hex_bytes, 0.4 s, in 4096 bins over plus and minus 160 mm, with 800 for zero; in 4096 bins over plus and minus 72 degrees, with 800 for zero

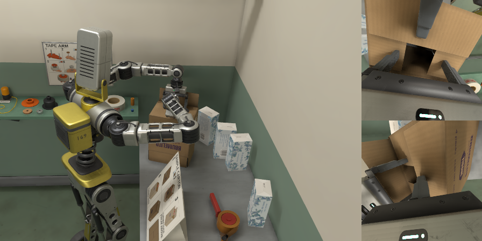R 36 1057 1633, 15 73 66, -16 68 -71, 0. L 36 1064 1699, -2 99 -10, -98 0 20, 110. Base. Camera 1400, 4 56 83, 100 -7 0

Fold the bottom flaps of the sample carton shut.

7FB813800800800800FFF80080080080080080000A800800800
